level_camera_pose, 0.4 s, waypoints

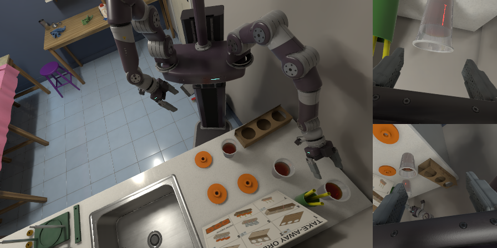R -178 651 518, 53 85 -1, 3 -1 100, 94. L 460 841 200, 32 57 -76, 92 1 40, 94. Base. Camera 998, -16 85 50, 98 18 0
R455663380553585499503499600094 L615710300532557424592501540094 B500500500

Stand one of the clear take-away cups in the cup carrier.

R456663380 L619727288538534414592501540094
